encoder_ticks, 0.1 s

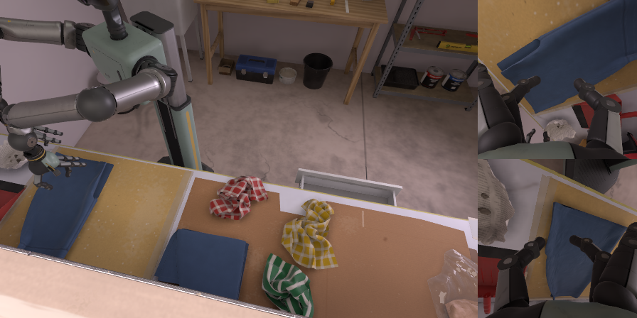R joints 114 33 -118 103 -68 24 20, 506 -154 982, -12 10 -99, -76 63 16, 39, tips 0 -29 145, 23 103 129, 0 28 146, -23 103 129. L joints 120 23 -119 96 -71 25 -20, 555 129 1033, 0 0 -100, 100 0 0, 54, tips 0 37 145, 23 -103 129, 0 -35 146, -23 -103 129. Torso joints 742. Base. Camera 612 1047 1979, -48 -38 -79, -63 78 1
3345,2418,700,3223,1279,2326,2270,39,0,-29,145,23,103,129,0,28,146,-23,103,129,3410,2305,696,3136,1241,2334,1825,54,0,37,145,23,-103,129,0,-35,146,-23,-103,129,742,0,0,2048

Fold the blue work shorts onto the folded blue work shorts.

3368,2385,691,3207,1273,2337,2204,39,0,-30,145,23,103,129,0,27,146,-23,103,129,3409,2305,696,3137,1242,2334,1825,55,0,37,145,23,-103,129,0,-36,147,-23,-103,129,742,0,0,2048
